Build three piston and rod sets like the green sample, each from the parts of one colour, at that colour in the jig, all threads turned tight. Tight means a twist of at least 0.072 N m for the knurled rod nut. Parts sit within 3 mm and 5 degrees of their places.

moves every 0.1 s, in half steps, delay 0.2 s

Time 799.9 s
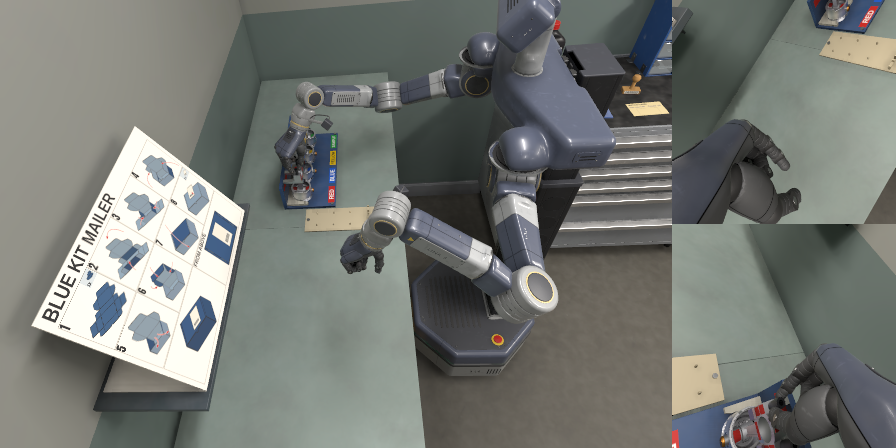C551 R447732498500600500427500431003t515533624i516558625m507544564r490542557l478542552e525710554 L500710387523597489586474457012t515473624i515435625m507457574r490460566l478461560e573687351

Rt490505500i510496500m500500502r500500502
Rt493506500i507494500
Rt500508500i501493499l500500501
Rt506510499i496490498m500500501r500500501
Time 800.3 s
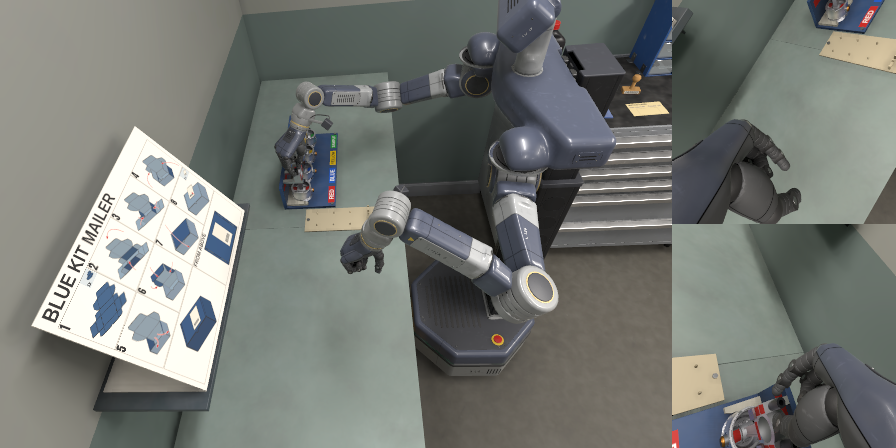C551 R447731498500600500427500431005t507531624i525559626m507544567r490541560l479541554e525710554 L500710387523597489586474457012t515473624i515435625m507457574r490460566l478461560e573687351

Rt509511499i494489497
Rt509506499i495492498m500500501
Rt509506499i496493497
Rt509506498m500500501l500500501
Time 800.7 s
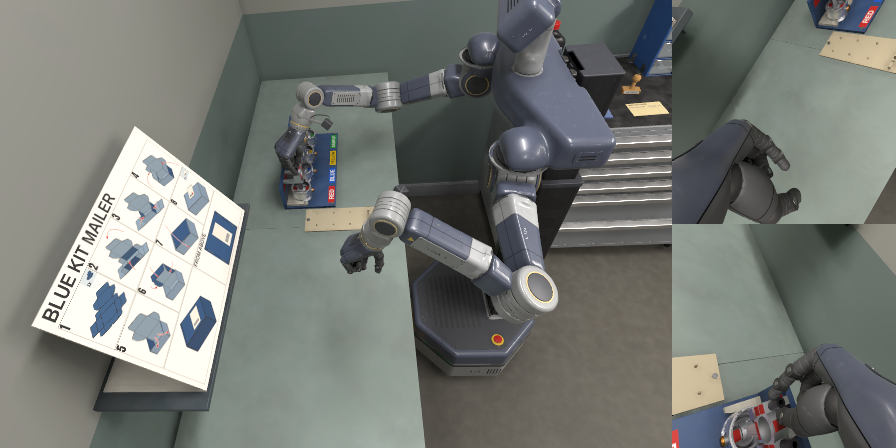C551 R447731498500600500427500431000t506538624i525552625m507544568r490541561l478541555e525710554 L500710387523597489586474457012t515473624i515435625m507457574r490460566l478461560e573687351

Rt510507498i497493496r500499501
Rt510508497i496492496
Rt511508497
Ri497491496
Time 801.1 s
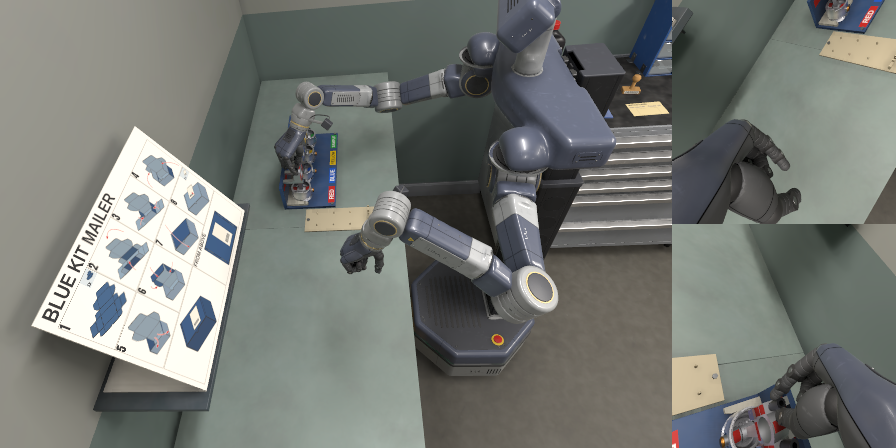C551 R447731498500600500427500431000t507537624i523553626m507544569r490541562l478541556e525710554 L500710387523597489586474457012t515473624i515435625m507457574r490460566l478461560e573687351

Rt512510497
R503498503i499491497
Rt507497501i498502501
Rt506494501i498505500
